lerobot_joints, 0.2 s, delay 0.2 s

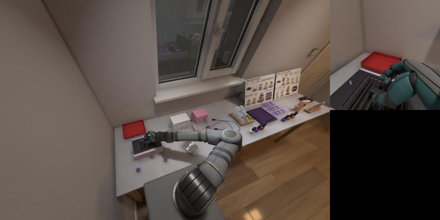R joints 73 87 66 129 40 -23 -81, 451 119 112, -1 64 -77, 100 1 0, 33, tips 13 17 105, 20 62 106, 5 62 106. Torso joints 582. Base. Camera 17 131 818, 68 -24 -70, -33 -94 0
{"j1.pos": 72.9, "j2.pos": 87.1, "j3.pos": 65.9, "j4.pos": 129.2, "j5.pos": 39.7, "j6.pos": -22.8, "j7.pos": -80.6, "grip.pos": 41, "thumb_x.pos": 12.8, "thumb_y.pos": 16.6, "thumb_z.pos": 104.6, "index_x.pos": 19.7, "index_y.pos": 61.9, "index_z.pos": 105.9, "middle_x.pos": 5.4, "middle_y.pos": 62.0, "middle_z.pos": 105.5, "t1.pos": 582.2, "forward.pos": 0.0, "left.pos": 0.0, "turn_left.pos": 0.0}

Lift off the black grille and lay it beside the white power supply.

{"j1.pos": 72.6, "j2.pos": 91.0, "j3.pos": 63.1, "j4.pos": 127.2, "j5.pos": 35.3, "j6.pos": -22.8, "j7.pos": -80.6, "grip.pos": 20, "thumb_x.pos": 12.9, "thumb_y.pos": 24.4, "thumb_z.pos": 104.6, "index_x.pos": 19.8, "index_y.pos": 50.2, "index_z.pos": 105.9, "middle_x.pos": 5.4, "middle_y.pos": 52.5, "middle_z.pos": 105.6, "t1.pos": 582.3, "forward.pos": 0.1, "left.pos": 0.1, "turn_left.pos": 0.0}
